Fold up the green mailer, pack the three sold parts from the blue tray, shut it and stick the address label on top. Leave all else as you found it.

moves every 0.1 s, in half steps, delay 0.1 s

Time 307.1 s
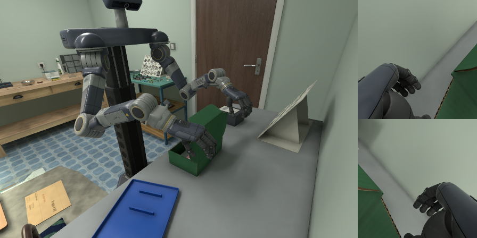C526 R512586361533594491590466475047t515516624i521578625m504578625r487578622l472580610e404576397 L562586427518594471452534581047t515484624i521422625m504422626r488422621l473420609e507584523

R494498512 L488498504
R486498531 L469498506
R478500543 L455500510
R473500547 L448500515
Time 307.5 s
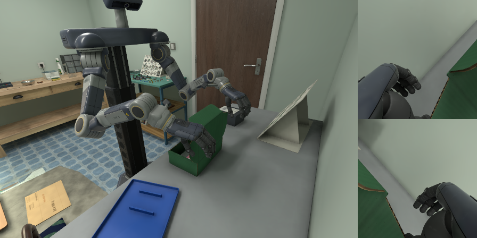C526 R510586365533594491590466475047t515516624i521578625m504578625r487578622l472580610e402579400 L558586428518594470452535581047t515484624i521422625m504422626r488422621l473420609e504587524

R472500548 L447502517
R478502553 L445502511t503499500
R486504557t506502500 L442504500t507498500
R496506562t510504501 L441506490t510496501
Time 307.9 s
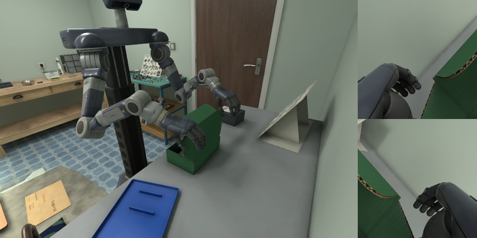C526 R504586374533594490590465475051t507512623i521578625m504578625r487578622l472580610e398584407 L547586431519594471453535581050t507488624i521422625m504422626r488422621l473420609e496590526

R499512560501498502500t511505501 L444512488500502503500t511495501
R501516556500494500500t509505501e493514526 L450516488498506501500t508496500
R493520549498494497500 L452520497498506497500t506497500
R478522540493498491500t505503500 L455524510493502491500
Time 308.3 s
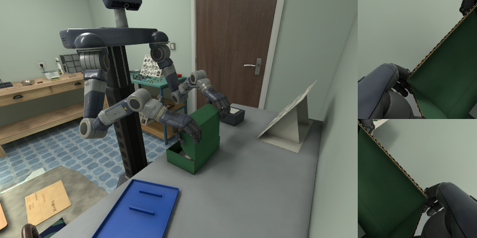C526 R503589386534594491591465478047t516516625i521578625m504578625r487578622l472580610e396589415 L536588429517594469455535582047t516484624i520422625m504422626r488422621l473420609e489593527

R467528536489498483500 L458526521488500484500i501500501
R465532533487498480500t502501500 L460528524485500481500t502498500
R470530529485500481500 L465530523484502480500t501499500
R479528525485500481500e553506680 L472532520484502480500t501500500i500501500
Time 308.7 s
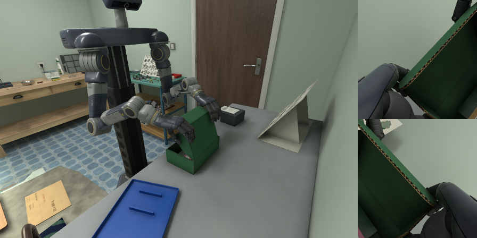C526 R497595393545588483586452483045t518518624i521578625m504578625r487578622l472580610e395597448 L528594433528588461460548578045t518482624i521422626m504422626r488422621l473420609e465597534

R482530519484500480500t501499500e558484658 L478534517484500480500t501501500i500501499
R482538516484500480500e541472623 L480540513484500480500t500501500
R481544515485500481500t500499500 L481542515485500481500t500501500
R481534505498500494500 L491534517496498495500i499502500
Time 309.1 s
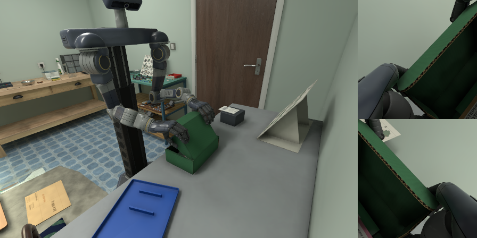C526 R493601396558577473577437489046t517517625i521578625m504578625r487578622l472580610e404592476 L523601436540577450470563572046t516483624i521421625m504422626r488422621l473420609e446594540

R484518500512500508500t500499500 L498520517506498513500
R489510499521500517500 L497512510511500524500t501500500
R491508502525498521500i500498500 L495508507512502528500i500503500
R494506502521498517500 L497506505511502524500t500500501
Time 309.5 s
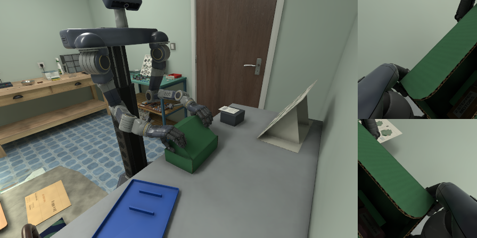C526 R491605397554582481581444484048t516516624i521580625m504578625r487578622l472580610e403594471 L522605439532582453463556574048t516484624i520420625m504422626r488422621l473420609e448594538

R494502499513500510500t499500500i499496500 L498502504510502515500
R499484488507500509500 L510486503507500509500i500504500
R500468477502500509500 L522470505507500505500t500500499
R489464463501500507500 L533462520507500502500t499500499i500504500
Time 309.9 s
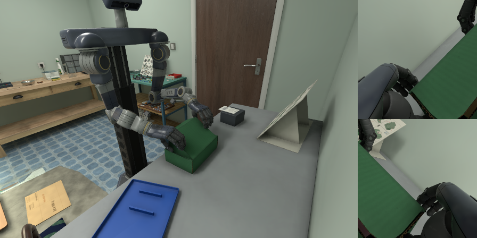C526 R490604395546588489586453480047t515516624i520577625m504578625r487578622l472580610e399596459 L523603440522588459458547578047t516484625i521422625m504422626r488422621l473420609e455596536

R477464455502500506500i501500500 L540464535507500502500
R476470460501500504500i501501500 L533470535504500502500i501501500
R482480471500500503500 L524480527501500502500i500498500
R489490486i500501500 L512490516i500497500
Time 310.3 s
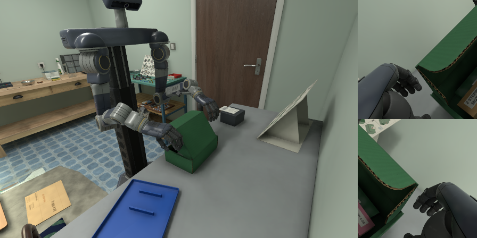C526 R486597387542590490588457479047t515516624i521577625m504578625r487578622l472580610e394597444 L531597446521590462457543580045t515484624i521425625m504422626r488422621l473420609e461597534

L505496506
R498498501500500500500
hold
hold
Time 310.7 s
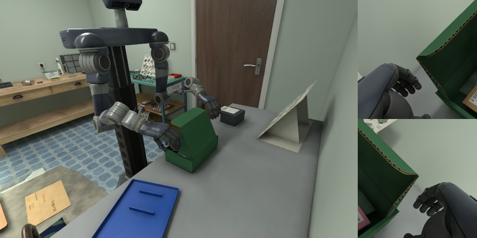C526 R485596385541591490588458479047t515516624i521578625m504578625r487578622l472580610e394596443 L532596447520590462457543579047t515484624i521422625m504422626r488422621l473420609e462597534

hold
hold
R511502494500492500500e485494461 L494476499505498503500
R526506487500482500500 L490450497511496507500
R534510478501474502500 L486426496516496508500
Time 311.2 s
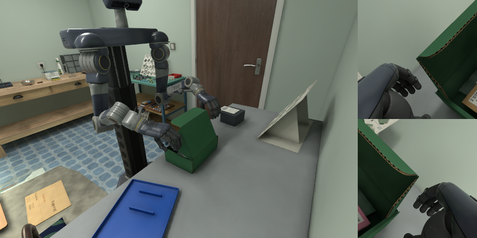C526 R487597384541591492589458483047t515516624i521578625m504578625r487578622l472580610e391595435 L531592447519592465455540580047t515484624i521422625m504422626r488422621l473420609e468597533

R540510476501470502500 L481414492519496511500e637480470
R544508475498468501500 L473422478519494511500e640466458
R545508480498466501500 L466442463516492510500
R543510486500466500500 L451466442512492508500
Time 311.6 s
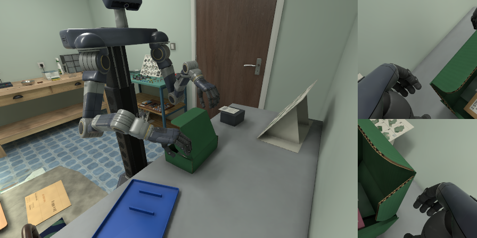C526 R496599379540592502591460505047t515516624i521578625m504578625r487578622l472580610e392587412 L526576444514597478450525582047t515484624i521422625m504422626r488422621l473420609e496590524

R542514492500468500500 L442486426509490505500
R541516501498468504500 L440496420507490505500
R539518507497468505500 L442502423507490505500
R538520513497470505500 L454520435505492503500
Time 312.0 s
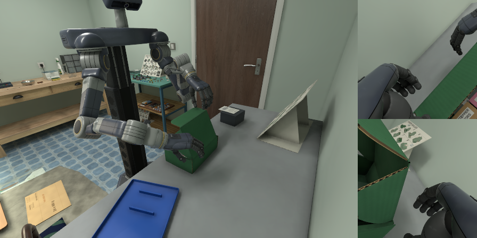C526 R506603378536593512588462528047t515516624i521578625m504578625r487578622l472580610e402578400 L514573427510599486442517580047t515484624i521422625m504422626r488422621l473420609e503583507

R537520514498472504500 L464538452502494503500
R528514513498478504500 L473544478
R520508515498484504500 L475542504
R517506522498490501500 L471536521t501500500
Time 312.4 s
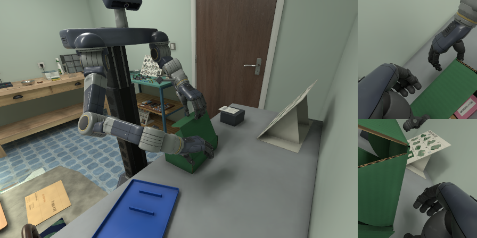C526 R513607381530594517582466546047t515516624i521578625m504578625r487578622l472580610e412573395 L507581418509599489439514578046t514484624i521422625m504422626r488422621l473420609e499584505

R522508534499494498500 L465532527
R527514547500494500500e519500505 L462538530e475524535
R532514554500492500500e524498504 L465544530i500504500
R528512545500494500500 L470544526t501497500i500503500m500502500r500504500l500504500
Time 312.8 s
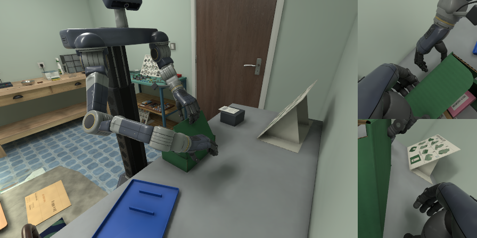C526 R518610389529594519579466551047t515516624i521578625m504578625r487578622l472580610e416573396 L500588423509599488439515578050t515484624i521418625m504420626r488422621l473420609e493589512

R519508534500496500500 L476540521t501493499i500505499m500504499
R509502518 L489522511t500491499
Li500502500
hold
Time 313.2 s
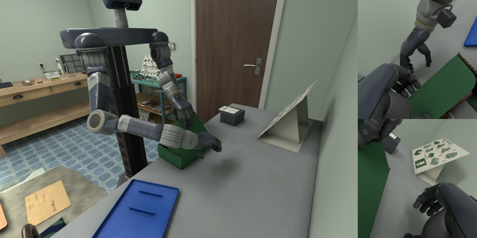C526 R522611395528594519578466553047t515516624i521578625m504578625r487578622l472580610e418573397 L496594427509599488439515578047t515484624i521420625m504422625r488425621l473424609e489592517

hold
hold
R483500508500502500500 L497510505496500495500t499494500
R470500514500506500500 L492518509491500489500t499495500i500501500m500501500
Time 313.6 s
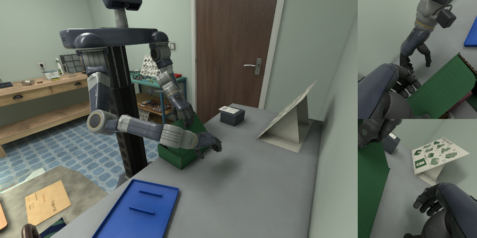C526 R521611395528594519578466552047t515516624i521578625m504578625r487578622l472580610e417574398 L495595427511599487439517578047t515483624i521420625m504422625r488425621l473424609e488592518

R462500517500508500500 L488522514488500484500t499496499
R464500519500508500500 L487526516484500482500t499497499
R468500518500508500500 L488528514482500481500t499498500i500501500
R474498515500506500500 L490528513482500481500t499497500
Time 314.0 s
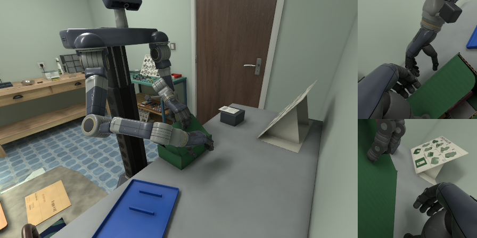C526 R513612399530594517581466547047t515516624i521578625m504578625r487578622l472580610e407580402 L493599429523594475442534574048t515484624i521419625m504421625r488425621l473424609e473597531

R485498510 L492522509486500486500t499494500i500502500
L497516505493500491500
L500510503496500495500
Lt500496499
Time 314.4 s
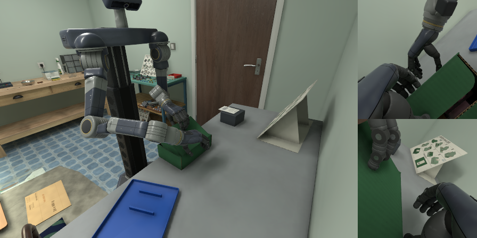C526 R511612400530594517582466547047t515516624i521578625m504578625r487578622l472580610e405581403 L492602430530590469445543572048t514483624i521419625m504421625r488425621l473424609e461596539

Lm501502500
Lt500497500
R500500503 L501504502
R499502508 L500506500501504502500
R500504516 L502510499499510506500
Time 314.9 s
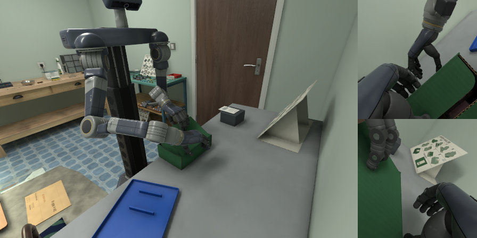C526 R511612400530594517582466547047t515516624i521578625m504578625r487578622l472580610e405582404 L492603430530590468446543572048t514484624i521420625m504421625r488425621l473424609e461596539

R500502513 L499512498498512507500i501501500
L497514500501512507500
L496516501503508508500t499494499
L495516504508504507500i500502500
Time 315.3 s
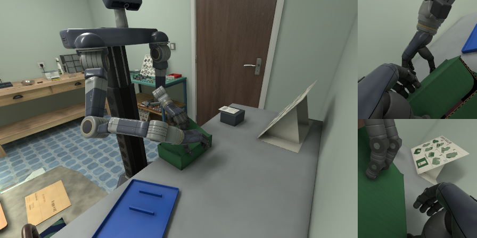C526 R511612402530594517582466547047t514516624i521578625m504578625r487578622l472580610e405582404 L491605430523591466449541576050t514485625i521419625m504420625r488425621l473424609e457596541

L492514506513500510500t500493499
Rt502500500 L491508507517500512500t501494499i500503500m500504500
L492506506522502515500t501494499
L495506504526502517500
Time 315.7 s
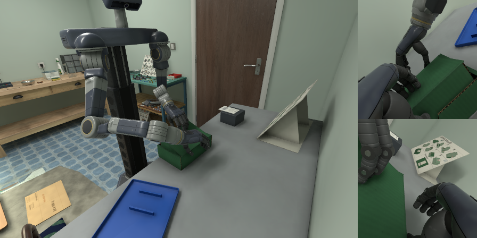C526 R511612402530594517582466547047t515516624i521578625m504578625r487578622l472580610e405582404 L489607431515596477447527580046t515481624i521421625m504419626r488425621l473424609e465597536

L497508502529500518500t500497500r500501500
Rt499500500 L498508501526500517500t500499500r500502500l500501500
L500510500525500516500m500505499
L500514500522500515500t500503500m500502499r500498500l499497500e556484458
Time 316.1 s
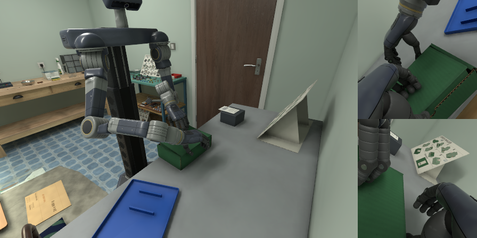C526 R511612402530594517582466547047t515516624i521578625m504578625r487578622l472580610e405582405 L489609432503600497445504583042t515479624i521422625m504422625r488427621l473425609e482595524

L501510502517500512500t500505501m501500500r500495500l499495500
L500506503511500507500m500499501l500496500
hold
L500502503501500502500t500501500
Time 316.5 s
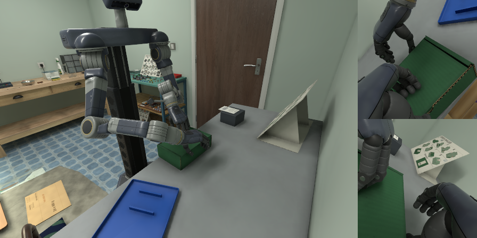C526 R511612402530594517582466547047t515516624i521578625m504578625r487578622l472580610e405582405 L489610432497600505445494583047t515484625i521421625m504422625r488422621l473420609e487593520

hold
Li500501501
L500500503i500501500
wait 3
Li500499500
Lm500500499
L500502500
L502502499
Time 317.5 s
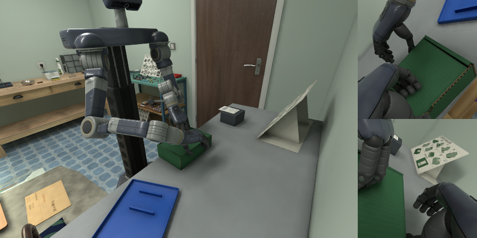C526 R511612402530594517582466547047t515516624i521578625m504578625r487578622l472580610e405582405 L489610432496600506445493583046t515484624i521423625m504423625r488422621l473420609e487593520

hold
L501502502m500500501
hold
Li500498501
Li500498501
Lm500499500
R501498504 Li500497500
hold
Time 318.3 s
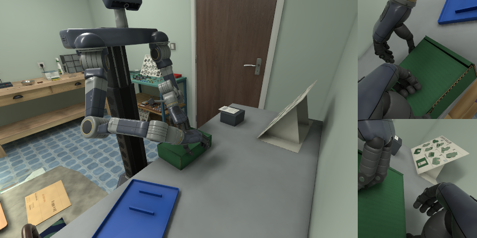C526 R511612402530594517582466547047t515516624i521578625m504578625r487578622l472580610e405582405 L489610432496600505445494583046t515484624i521423626m504422625r488422621l473420609e487593520

hold
R503474498t500502500i500499500m500499500r500498500 L491498502493500495500
R506450495500502500500t500510500i500490500m500490500r500490500l500492500 L484494502484502490500i499497500
R499444493499506506500t500512500i500488500m500488500r500488500l500490500 L478490502475502484500i500499500
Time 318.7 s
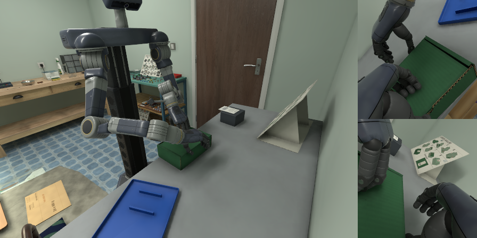C526 R512608401530594517582466546045t515517624i521577625m504577625r487577622l472580610e406581403 L488610431499600502445498584047t515484624i521421626m504422625r488422621l473420609e484594523

R493452491500510513500t500511500i500488500m500488500r500487500l500490499 L476494501469500481500i500501500
R489468489499516518500t500510500i500490500m500490500r500494500l500489499 L479502499468500479500
R484482490499522524500t501507498i500496499m500498499r500495500 L484510500468500479500
R481490489500524528500t500501500i500497500m500498500r500497500l501498500 L489512499471500482500i500501500
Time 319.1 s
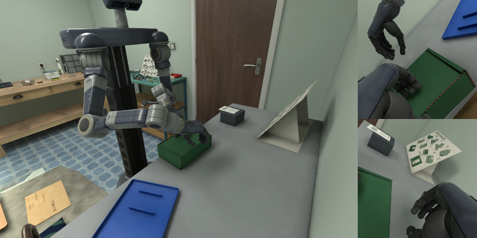C526 R510600399521597514589476538015t515532624i521561625m504562625r487563622l472565609e406577398 L484610430513597479447525581047t515484624i521421626m504422625r488422621l473420609e464597537

R482492486501524527500t500503499i500498500m500499500l501498500 L493512498475500484500
R482492486500524526500t501514496i499492498m500495499e506472475 L505510491484500490500
R482492486500524528500t500501500i500499500m500499500e507470474 L519506479492500493500
R482492484500524528500t501506498i500496499m500498499 L532502472
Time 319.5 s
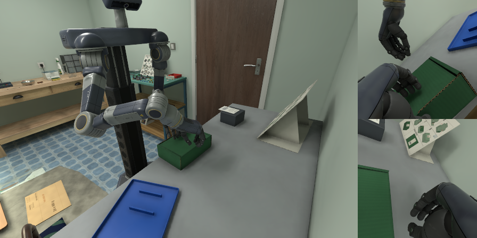C526 R505598395502599512598495520002t516541622i521556624m504559624r487560622l473562609e407571393 L484612428522591465451542576047t515484624i521422626m504422625r488422621l473420609e455595542

R483492485500524528500t499493503i500503502m500500501 L536500471497500500500
R483492485498524527500t500501500i500499500m500499500 L533498474497500500500
R482492486498522527500t499495502i500503501m500501501 L528498480
R482492486500522526500t500497501i500502500 L515498490499500498500t499499500
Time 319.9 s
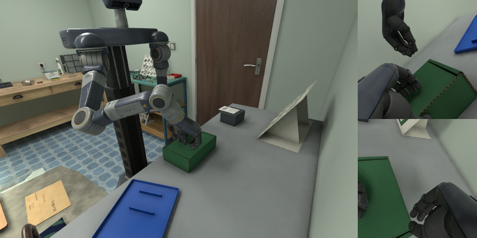C526 R501597391483598513599517502005t515538623i521557625m504559625r487560622l473562609e411566389 L492612421524590464451543576048t515485624i521422626m504422625r488422621l473420609e465597536

R484494487500522526500 L506498498
R488494492499516518500
R492496493499510511500
R496498498499504506500
